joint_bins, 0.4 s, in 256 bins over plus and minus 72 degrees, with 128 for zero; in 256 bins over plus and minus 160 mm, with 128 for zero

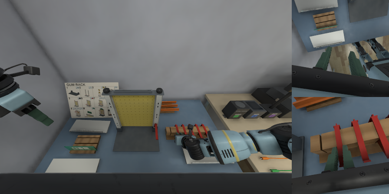R joints 78 46 -121 113 -2 -62 112, 428 -228 64, 68 1 -73, 1 -100 -1, 13. L joints 110 80 -74 130 -71 103 -150, 305 341 433, 1 -8 -100, -40 -91 7, 43. Torso joints 499. Base. Head 0 43. Camera 121 0 709, 73 0 -69, 0 -100 0

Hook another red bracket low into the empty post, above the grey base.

139 134 128 142 138 124 122 0 128 128 128 128 128 128 128 99 128 128 128 128 128 128
